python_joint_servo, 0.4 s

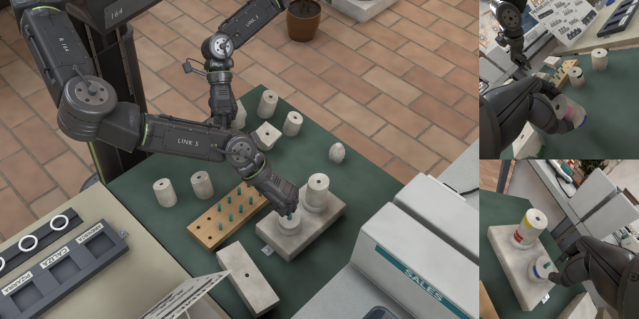R joints 78 26 -106 72 51 -35 54, 645 -89 114, 5 2 -100, 94 32 5, 8, tips 13 25 105, 13 54 106, 6 36 62, -8 34 55, -18 32 50. L joints 59 39 -108 126 3 -55 83, 355 8 89, 3 -18 -98, -82 56 -13, 41, tips 13 -10 104, 20 -64 105, 5 -64 105, -8 -34 50, -18 -33 45. Torso joints 755. Base. Camera 998 -636 1067, -42 48 -77, 76 66 0
right.servo_j([1.357, 0.450, -1.855, 1.265, 0.884, -0.613, 0.938])
right.gripper.move(0.008)
right.move_thumb(0.013, 0.025, 0.105)
right.move_index(0.013, 0.054, 0.106)
right.move_middle(0.006, 0.036, 0.062)
right.move_ring(-0.008, 0.034, 0.055)
right.move_little(-0.018, 0.032, 0.050)
left.servo_j([1.025, 0.686, -1.883, 2.200, 0.059, -0.955, 1.441])
left.gripper.move(0.041)
left.move_thumb(0.013, -0.010, 0.104)
left.move_index(0.020, -0.064, 0.105)
left.move_middle(0.005, -0.064, 0.105)
left.move_ring(-0.008, -0.034, 0.050)
left.move_little(-0.018, -0.033, 0.045)
torso.move(0.755)
base.move(0.000, 0.000, 0.000)

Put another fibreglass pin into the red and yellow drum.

right.servo_j([1.309, 0.729, -1.885, 1.611, 0.670, -0.652, 1.086])
right.gripper.move(0.007)
right.move_thumb(0.014, 0.025, 0.105)
right.move_middle(0.006, 0.037, 0.062)
right.move_ring(-0.008, 0.033, 0.055)
left.servo_j([1.251, 0.518, -1.810, 1.981, 0.457, -0.931, 1.298])
left.gripper.move(0.027)
left.move_thumb(0.014, -0.033, 0.100)
left.move_index(0.019, -0.053, 0.103)
left.move_middle(0.005, -0.053, 0.102)
left.move_ring(-0.008, -0.035, 0.048)
left.move_little(-0.018, -0.034, 0.043)
torso.move(0.756)
